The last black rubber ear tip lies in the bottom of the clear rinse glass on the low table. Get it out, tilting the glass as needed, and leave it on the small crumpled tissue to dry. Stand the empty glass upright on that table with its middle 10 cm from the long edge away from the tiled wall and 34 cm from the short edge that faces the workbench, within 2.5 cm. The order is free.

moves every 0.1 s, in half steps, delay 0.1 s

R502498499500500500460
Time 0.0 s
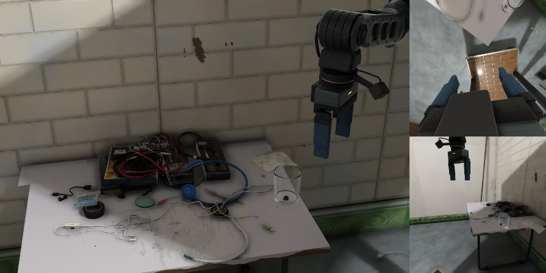C527 R562638506501600500557500582094e619591574

R500500507500504500460
R497504517500510500460
R494512536497522500500
R493522555497534500500e550490508
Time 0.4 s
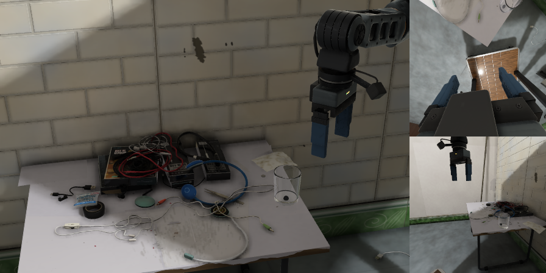C527 R561640510501600499563500577087e623590574

R489532577497546500460e562488504
R487538594497556500460e570492494
R483540606494564499460e568498485
R483542606494566499460e558504478
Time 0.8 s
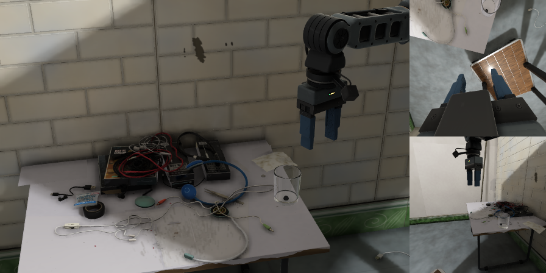C527 R558648529501600495588501547051e636589573

R483544609494566499465e543512471
R483544609494564499500e530518466
R484542603497562500500e516520468
R485538595497560500500e503520470
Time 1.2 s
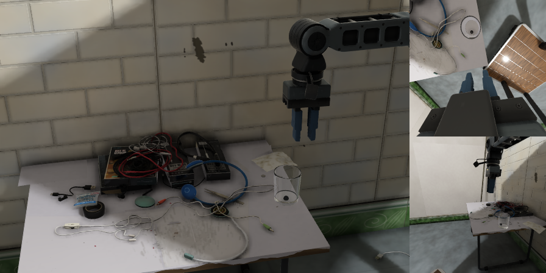C527 R554658552499600491600501501016e643592567

R488530578497548500500
R490524561497538500500
R494514539500524500500
R496506522500514500500
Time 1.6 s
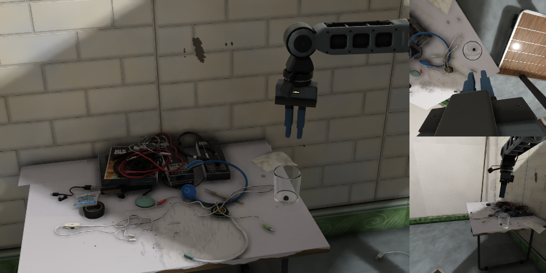C527 R552664565497599490596500472016e642595563

R497502510
R500500503
hold
hold
hold
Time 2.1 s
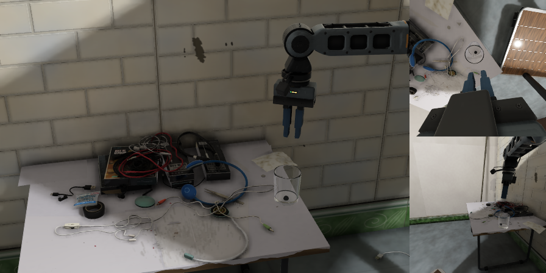C527 R552664567497599490595500470016e642596562

hold
R500496497
R500494497
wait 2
R502496499
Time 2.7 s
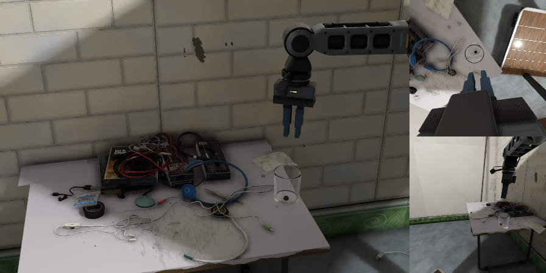C527 R551664567497599490595500470016e642596562

R502502499
R502514499e500516503
R502530499e501534504
R500544497e501546502
R500552500e498546497
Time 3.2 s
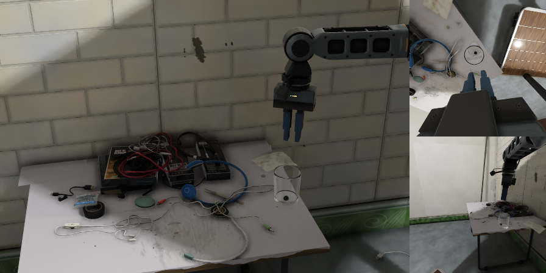C527 R552669567497599490595500470016e642601563

R500548500e498544497
R502538499e500542500
R500538497e500544500
R502538499e500544500
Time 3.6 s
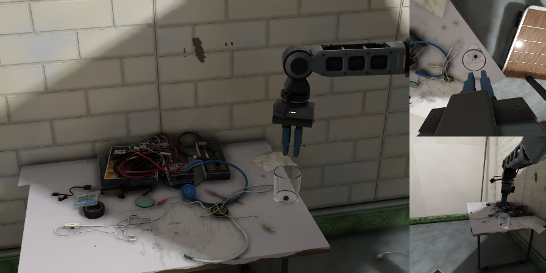C527 R552680567497599490595500470016e642611562

R500530500e501540502
R500516500e501528504
hold
R502496499
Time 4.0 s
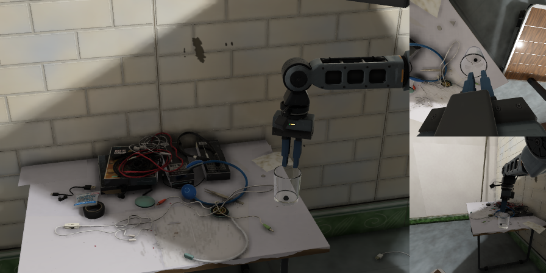C527 R551685567497599490595500470016e642617563

hold
hold
R498502501500496500500
R496508505500490500500
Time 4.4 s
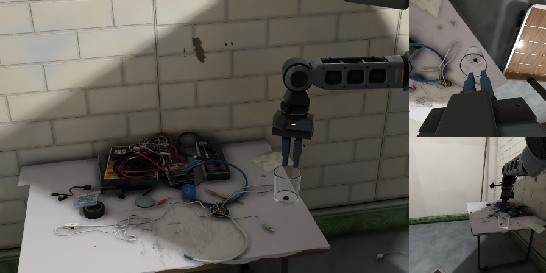C527 R551685567497599490596500471016e642617563

R495520506500484500500
R495532506501480502500
R498540504500486500500
R500544503e489504498
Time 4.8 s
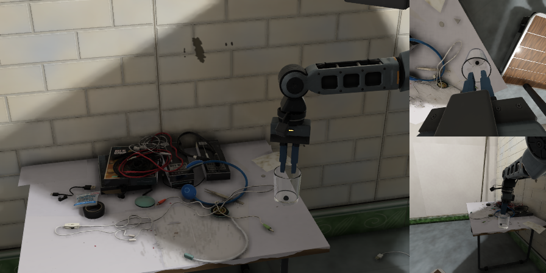C527 R550692568498599489598500482016e639617564

R499546498e489506495
R502546499
R502542499
R502538499
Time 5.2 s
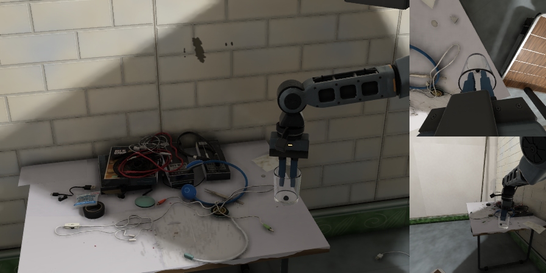C527 R550702568498599489598500482016e636618562

R502530499
R500522497
R502516499
R500512500
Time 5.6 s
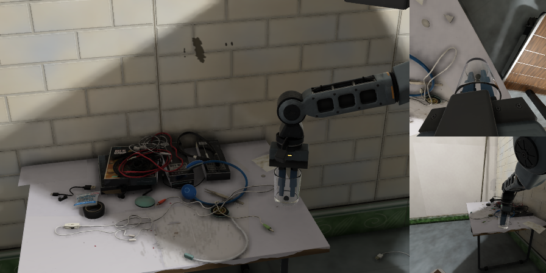C527 R550708568498599489598500482016e635620561

R500506500
hold
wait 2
R502498499503500500492
hold
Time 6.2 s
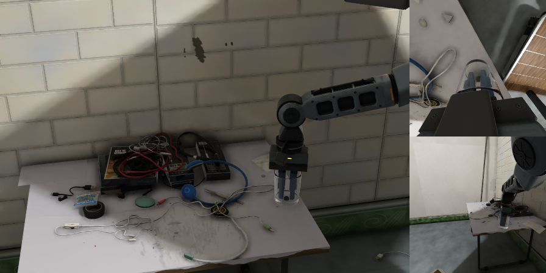C527 R550709568498599489598500482016e635620560

R500498500500500500500
hold
hold
hold
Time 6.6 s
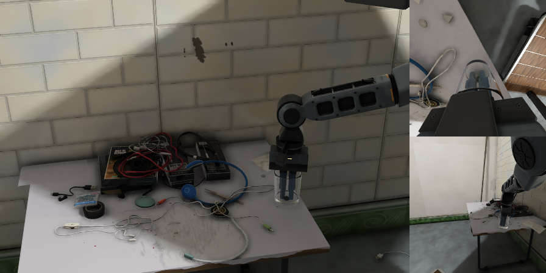C527 R550710568498599490598500482009e634620560

hold
R502498499500500500497
hold
hold
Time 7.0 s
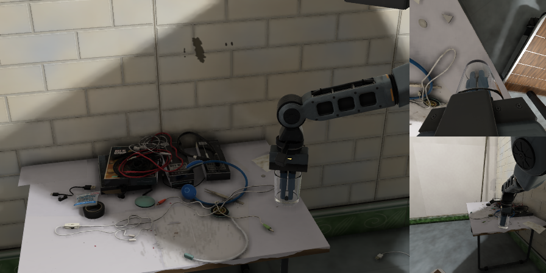C527 R550710568498599490598500482007e634620560

R500484500e504494509
R500466500e509490513
R500442500e515486514
R500424500e519484516
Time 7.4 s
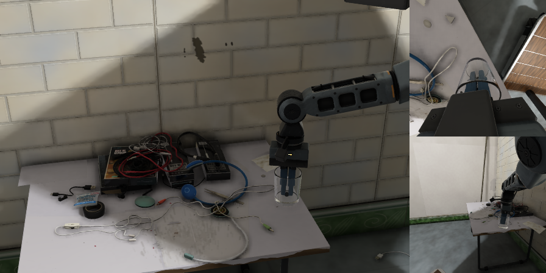C527 R550703568498599490598500482007e636619562

R500408503e518480521
R500406507e515480524
R496424522502500499500e506480525
R495450544503500500500e496480528
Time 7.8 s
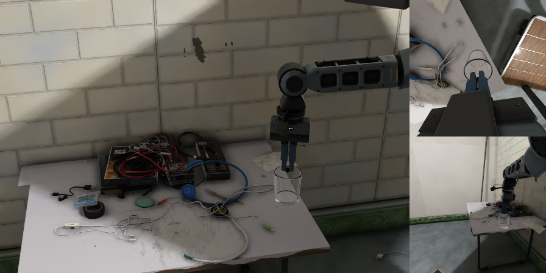C527 R550686570498600490598500482007e639614567

R492480570504500499500
R490504591504500499500
R487518601506500498500
R487524608507500500500
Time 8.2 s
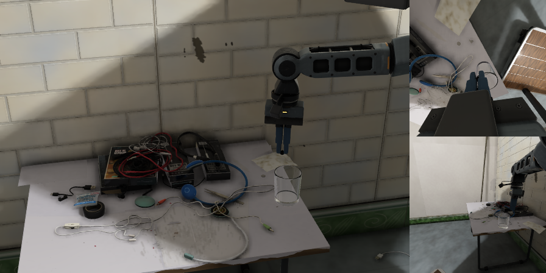C527 R548685588499600494598500482007e634611573

R487526608507500500500
R488530610507500500500
R489544597507500500500
R493560582507500500500
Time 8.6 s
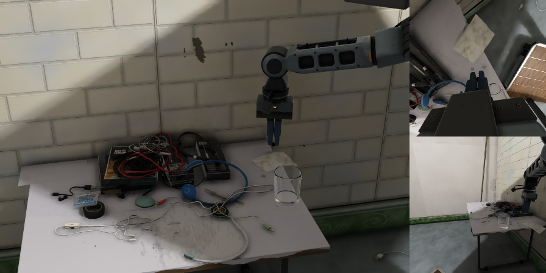C527 R545693611500600498598500482007e624607579

R496572552
R498572528
R500556510
R501538504
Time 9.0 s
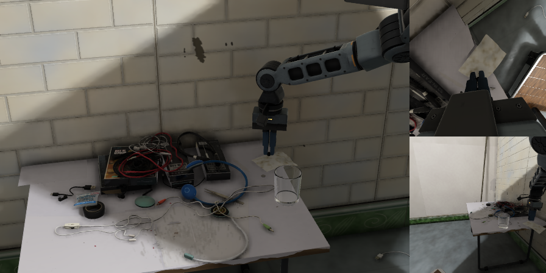C527 R544707619500600499598500482007e613608578

R500524500
R500516497
hold
R502500499
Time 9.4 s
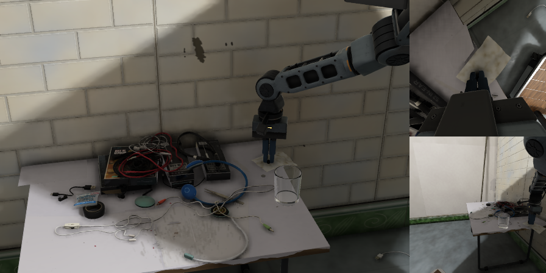C527 R544712619500600500598500482007e610609577

hold
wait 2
R499496498502500499514
hold
hold
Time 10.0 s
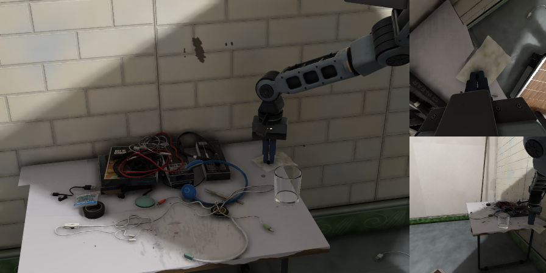C527 R544712619500600500598500482007e610609577

hold
hold
hold
hold
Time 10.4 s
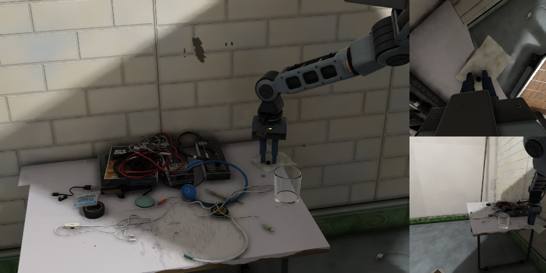C527 R544712619500600500598500482021e610609577

hold
R502484499
R502468499500500500540
R501446502500500500540
R500430497498500501540
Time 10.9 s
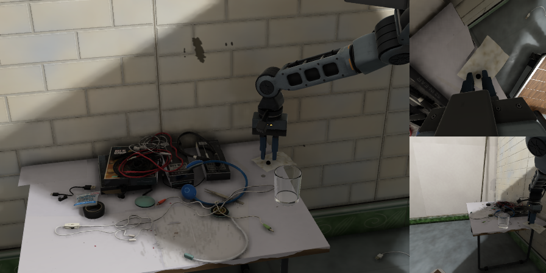C527 R544706619500600500598500482023e614608578

R502414489498500501540e547480520
R502408476500500500540
R506420454500500500540
R509442431500500500540
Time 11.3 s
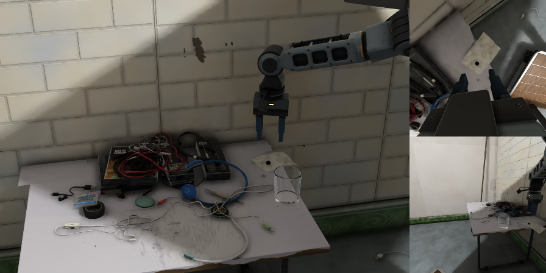C527 R544688614500600500598500482059e625605581

R511470410500500500535
R513488396
R514498391e535526462
R516504392e529524464
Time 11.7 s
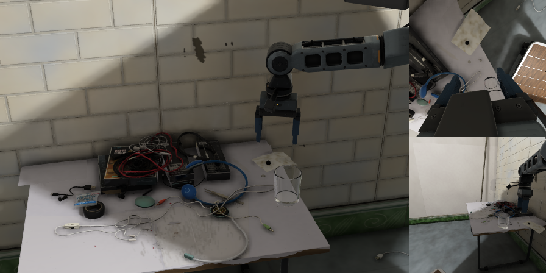C527 R547685593500600501598501482094e634610574

R515504398e524524465
R513504406e521522467
R509502427
R506500446
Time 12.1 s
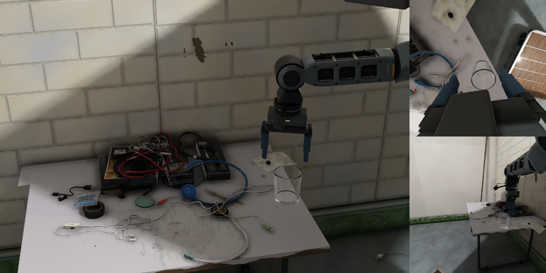C527 R550686574500600501598501482094e638614568

R505498469
R504498482
hold
hold
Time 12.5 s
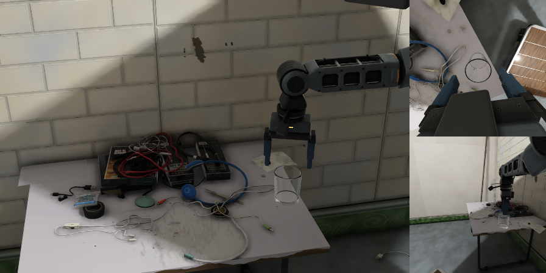C527 R551686569500600500598500483094e639615566

hold
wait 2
R501498502
hold
hold
